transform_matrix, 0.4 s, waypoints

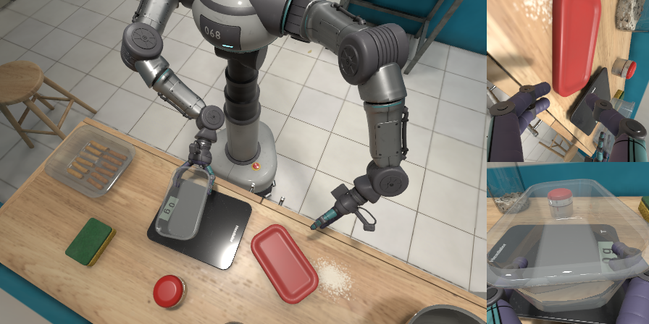R 453 95 72, 93 21 -29, 22 -97 0, 70, tips 0 -40 96, 8 41 97, -8 40 97. L 408 391 80, 61 -40 -68, 57 -37 73, 29, tips 0 20 96, 8 -20 96, -8 -20 97. Camera 601 305 657, -40 -20 -89, -44 90 0
right matrix: 0.284 0.224 0.932 0.453 0.067 -0.975 0.213 0.095 0.956 0.001 -0.292 0.072; gripper: 0.070; thumb: 0.000 -0.040 0.096; index: 0.008 0.041 0.097; middle: -0.008 0.040 0.097
left matrix: 0.545 0.571 0.614 0.408 0.839 -0.371 -0.399 0.391 0.000 0.732 -0.681 0.080; gripper: 0.029; thumb: 0.000 0.020 0.096; index: 0.008 -0.020 0.096; middle: -0.008 -0.020 0.097

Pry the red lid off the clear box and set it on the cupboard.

right matrix: 0.282 0.230 0.931 0.461 0.068 -0.973 0.220 0.144 0.957 0.001 -0.291 0.056; gripper: 0.055; thumb: 0.000 0.005 0.085; index: 0.008 0.000 0.090; middle: -0.008 -0.002 0.089
left matrix: 0.543 0.569 0.617 0.405 0.839 -0.372 -0.397 0.393 0.004 0.733 -0.680 0.089; gripper: 0.030
